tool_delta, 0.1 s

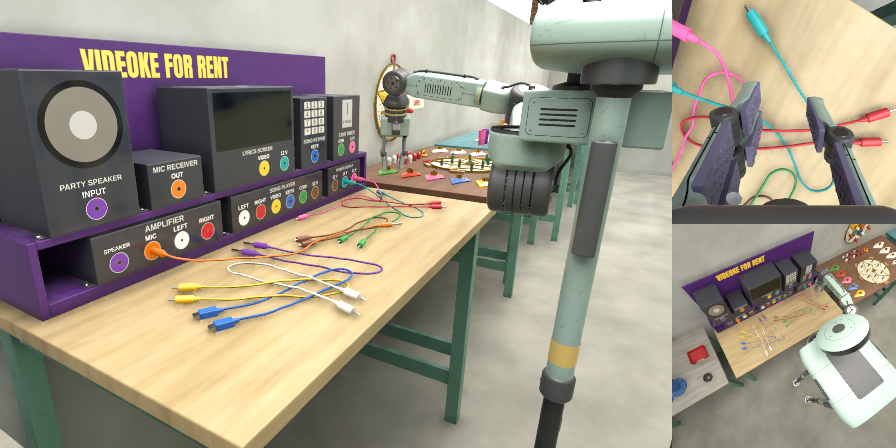R 177 249 1396, 1 99 17, 100 0 -8, 38. Base. Camera 369, 0 31 95, 100 -1 0

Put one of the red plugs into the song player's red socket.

R482526498492499544500 B500500500
